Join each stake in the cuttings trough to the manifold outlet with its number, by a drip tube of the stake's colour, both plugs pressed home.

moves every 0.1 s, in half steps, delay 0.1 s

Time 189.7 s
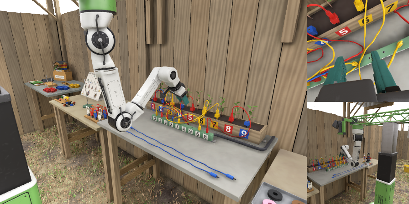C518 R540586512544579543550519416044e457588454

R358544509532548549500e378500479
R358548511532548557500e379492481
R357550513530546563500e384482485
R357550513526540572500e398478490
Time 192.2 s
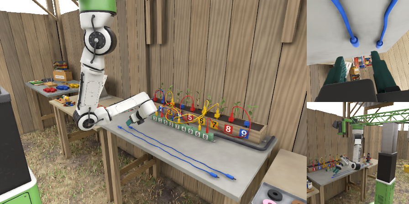C518 R459625526445561557428500430044e416585453

R500530502
R500522500
R500512500
R500504500
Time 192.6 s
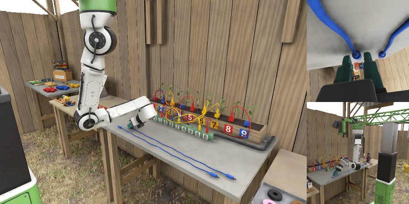C518 R458631527445561557428500430021e416585453

hold
R500500500500500500479
hold
hold
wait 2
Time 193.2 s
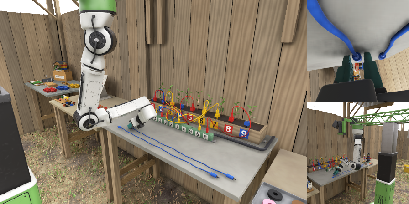C518 R458631527445561557428500430019e416585453

hold
hold
hold
R500494500
R500484500
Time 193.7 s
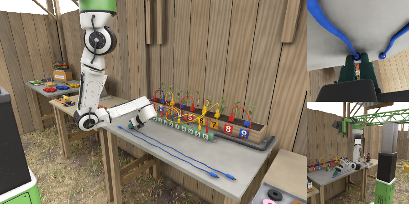C518 R458631527445561557428500430012e416585453

R502462500500498498500
R505440505501498494500
R518422519506496485500
R531412534510490474500
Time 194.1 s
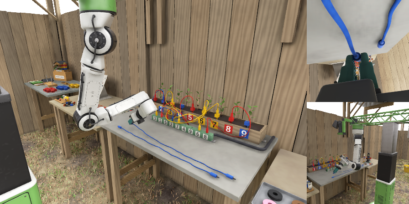C518 R459622528446563557429503430012e416585452

R548408548515482452500
R558408557520474435500
R572412550519468422500
R588418537517462413500
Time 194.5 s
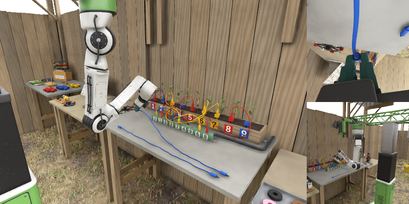C518 R472600539468576557454540421012e433589452

R609436518511456410500
R625458495503454410500
R629480467492454412500
R623496443486454412500
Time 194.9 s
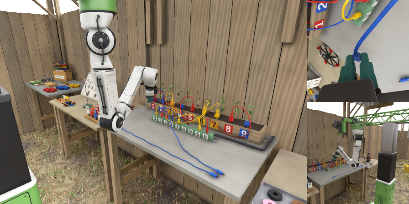C518 R494591540498583555507555417012e447589455

R611502424479454417500
R601504413471456421500
R596504408470464435500
R594506409475472451500
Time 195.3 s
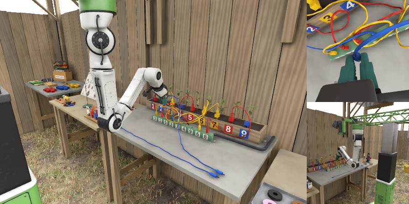C518 R519591521534583545562516423012e444589453

R589510418483482469500
R581516435490492483500
R570534465496498493500
R560552492
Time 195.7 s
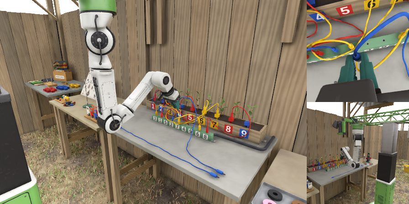C518 R535593508543581541569500428012e445589452

R546562513
R533566524
R524564528
R519558525
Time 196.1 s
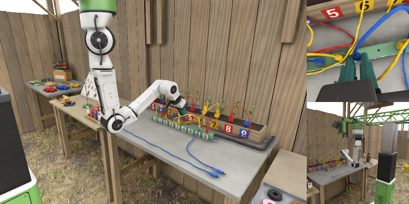C518 R544606511543581541569500428012e448589453

R511542515
R505524505
R500510500
hold
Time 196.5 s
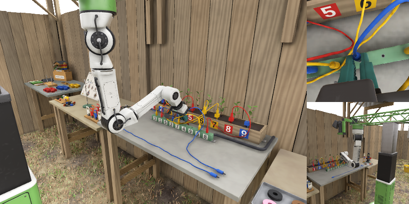C518 R547614514543580541569500428012e449589453

hold
hold
hold
R500504500
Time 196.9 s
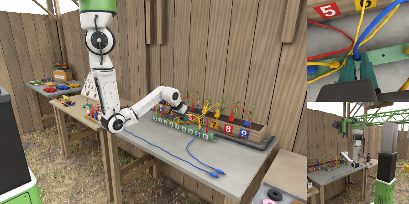C518 R547614514543581541569500428012e449589453

R498508500
R499512498502500499500
R499514498
R499518498
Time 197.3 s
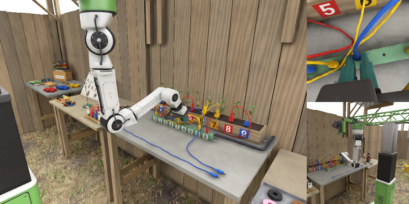C518 R546616514543580542569500428012e448589452

R498518500
R499524498
R499530498498500501500
R499536496
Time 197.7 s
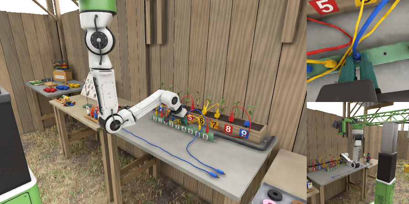C518 R546620513544579542569500428012e446589452

R499540496495500505500
R497544497
R492544498
R495542497
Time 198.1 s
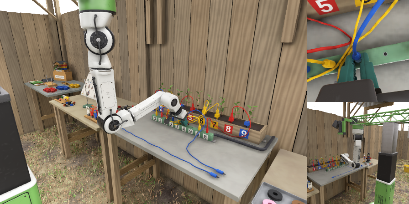C518 R546621514545578544570500428013e445589452

hold
hold
R497528497
R497512497
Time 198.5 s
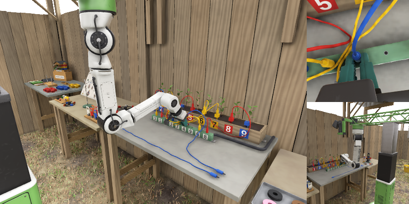C518 R546622513545578543570500428012e445590452

R498496500495500505500
R498492500
hold
R500492498500500500500
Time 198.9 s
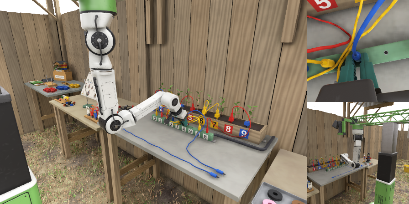C518 R546622513543580541569500428012e446590452

hold
hold
R498492500500500500512
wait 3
R499494498
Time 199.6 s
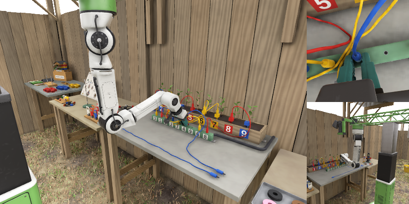C518 R546621513543580541569500428024e446589452

hold
R499496498
R493490494
R481476483e477500503
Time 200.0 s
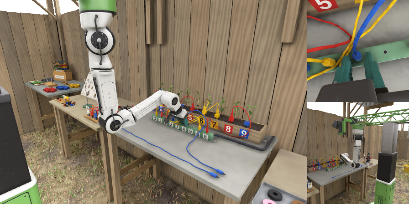C518 R545620513543580541569500428024e446590452

R470460470
R460442460
R455432454
R459430447495498497520
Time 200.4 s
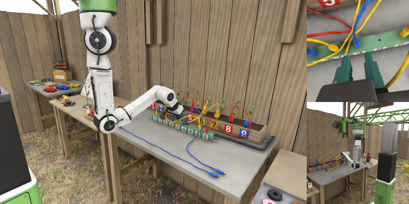C518 R539611506543580541569500428024e440589452

R467434439487494493500
R485442424476486488500
R505456411461478482500
R525466395448470477500
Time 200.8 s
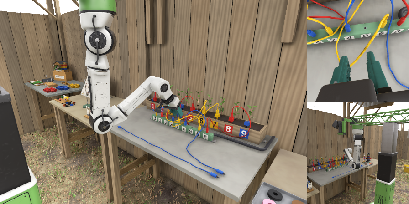C518 R533598492546582535574486434035e434589451

R538474382434464476500
R545480373425460478500
R549488370422458483500
R549492370420456491500
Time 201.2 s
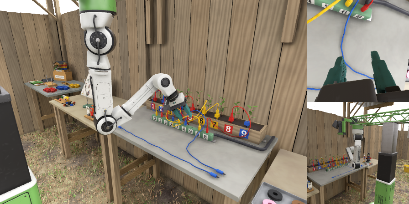C518 R541593467554584508582450472044e440589450

R549492370417458497500
R549494372416460500500
R552496375416460507500
R554510383419464514500
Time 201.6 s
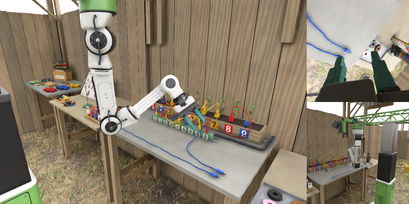C518 R551592440557578476581449529044e446590449

R558532395422468518500
R553558414431474521500
R548576435444480518500
R537584457460486513500
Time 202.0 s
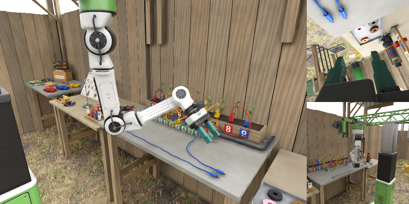C518 R562600420555567450576486564044e452589449

R522586476475492509500
R511572490489496504500
R505550497
R502526499
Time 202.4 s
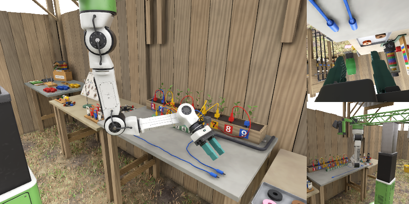C518 R566616415554562443573500569044e452589449

hold
hold
hold
R500504500500500500477
R502508499
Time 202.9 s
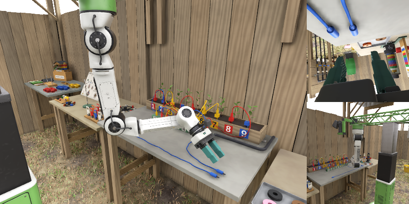C518 R567618415554562443572500569044e452589448

R505518495
R506528493
R506536493
R505538495
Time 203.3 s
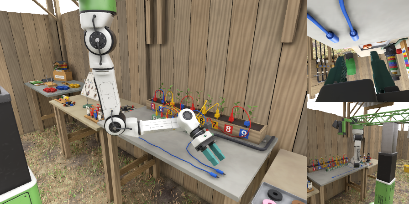C518 R567622414554562443573500569038e453589448

R503536497
R502532499
R500522500
R500512500
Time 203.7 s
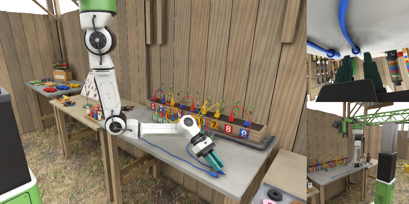C518 R568629413554562443573500569021e454589448

R500506500
hold
hold
R500500502500500500479
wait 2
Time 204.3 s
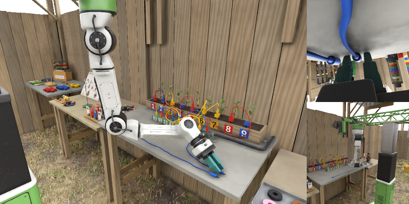C518 R568631413554562443573500569021e454589448

hold
hold
hold
hold
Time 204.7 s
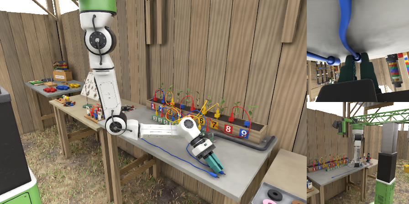C518 R568631413554562443572500569012e454589448

hold
R498480500
R498452500
R496404507
R493364519502500499500
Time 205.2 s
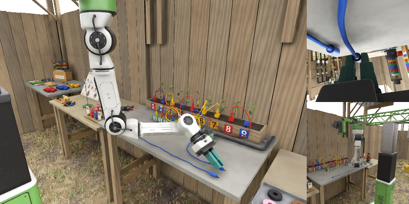C518 R568624414554562443572500569012e453589448

R497338547505502497500
R504334577509502496500
R511354618516506494500
R514384649525508491500e587482525
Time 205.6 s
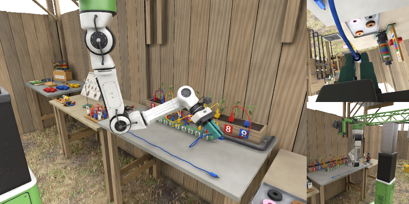C518 R568588429556563447573492568012e462588451

R512432674533512489500
R508472683544516488500
R503496694553518486500
R499502693557522487500
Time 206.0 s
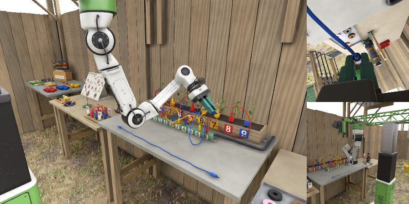C518 R570580467557572461578467553012e475584459

R496504688560524490500
R490504681562526492500
R469504663563528494500
R448504642562528498500
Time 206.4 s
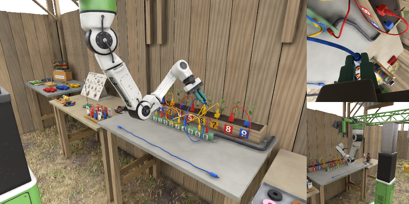C518 R569580501557580480582447524012e480580468

R427504618561528502500
R412504602561528504500
R406504593560530508500
R409504589558530514500
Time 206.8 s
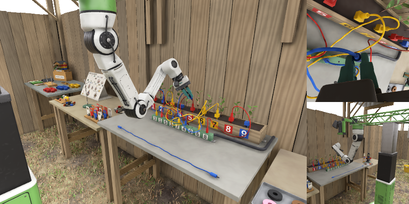C518 R553581526555583505583447482012e474581474

R420504584557530518500
R434504579555528519500
R461504577551526518500
R488510577545524519500
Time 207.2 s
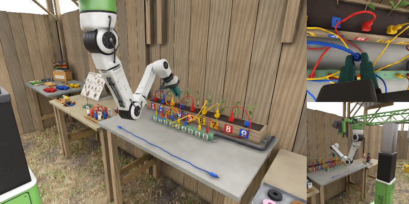C518 R537582543548583528580472447012e467583474

R511524573535518519500
R528534564527514515500
R538540554520510509500
R542542547513506505500
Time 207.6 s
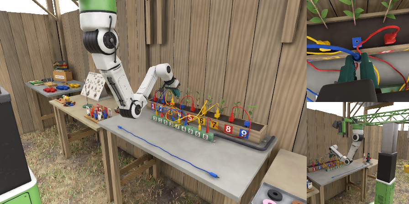C518 R540588558543580542574495433012e467582477

R538544538505502503500
R528538527
R517528514
R507516504
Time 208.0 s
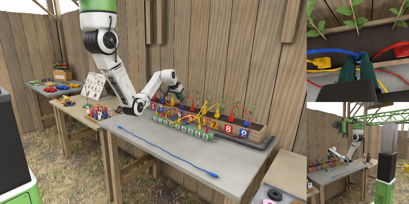C518 R547597566542579544573500432012e471580480

hold
R500502498500500500500
hold
hold
R502504499
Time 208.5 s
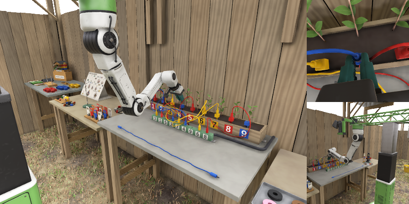C518 R547598566542579545573500432012e470580480

R504508501
R506512501502500499500
R504512501
R502514499
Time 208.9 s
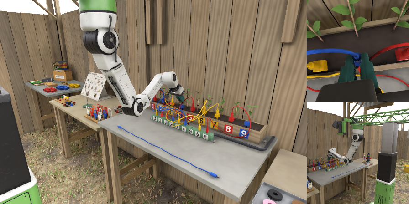C518 R548600566542579545573500432012e470580480

R500514498
R500516498
R499516498
R500512498
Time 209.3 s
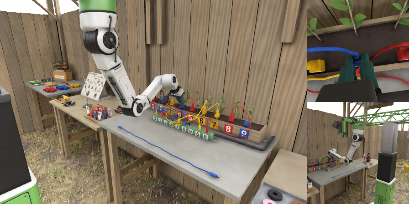C518 R548602566543578546573500432012e470581479

hold
hold
R500520498497500503500
R499530498
R500534498495500503500
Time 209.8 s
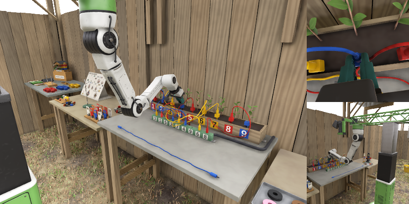C518 R548603566542578546573501432012e469581478

R503540497
R499542498
R495542497
R497540495492502506500
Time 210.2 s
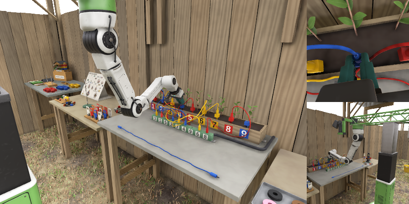C518 R549604566543577547573500432013e469581478

R501536496
R499538496
R497534497
R497518497494500507500
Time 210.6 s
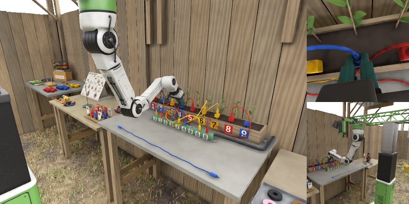C518 R548605566544577547573500432012e469581478

R499502498495500505500
R499498498
hold
R500498498
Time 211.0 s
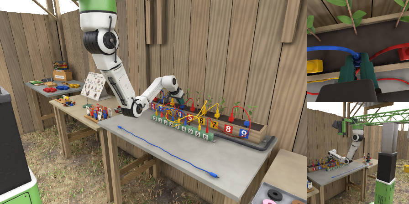C518 R548605566543578545573500432012e469581479

hold
hold
R499498498500500502512
hold
hold
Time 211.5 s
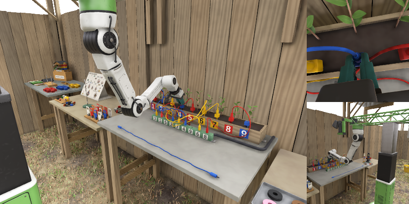C518 R548605566542579545573501432012e470581479

hold
hold
hold
R499496498
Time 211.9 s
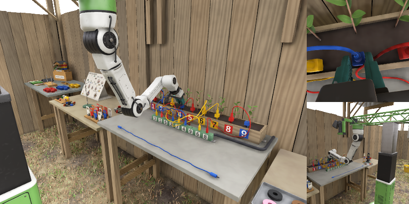C518 R548605566542579545573501432024e470581479

R494490492
R482478479
R468462463
R454446452
